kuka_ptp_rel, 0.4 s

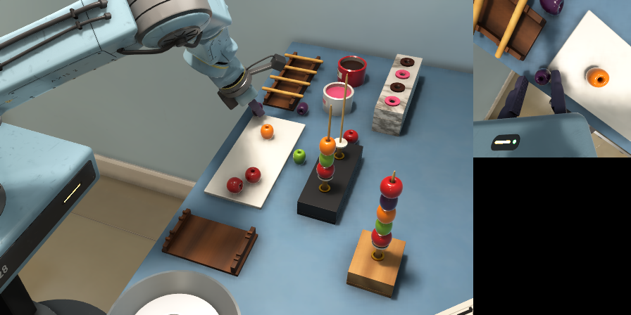R joints -28 66 47 105 -126 48 -93, 377 503 32, 32 35 -88, 74 -68 -1, 40. Torso joints 532. Camera 739 -334 740, -33 66 -68, 91 40 -5

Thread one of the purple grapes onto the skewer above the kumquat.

PTP_REL {A1 -0.27, A2 0.54, A3 -0.29, A4 -0.57, A5 -0.24, A6 -0.14, A7 0.08}
